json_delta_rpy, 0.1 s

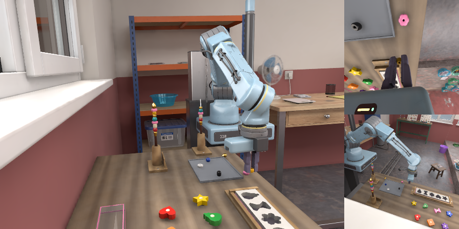R 668 -134 50, 0 0 -100, -13 99 0, 11. Camera 1278 -432 330, -97 13 -19, 14 99 -4

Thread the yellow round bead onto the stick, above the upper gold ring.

{"arm": {"position": {"x": -14.3, "y": -4.2, "z": 16.7}, "grip": 0.00}}
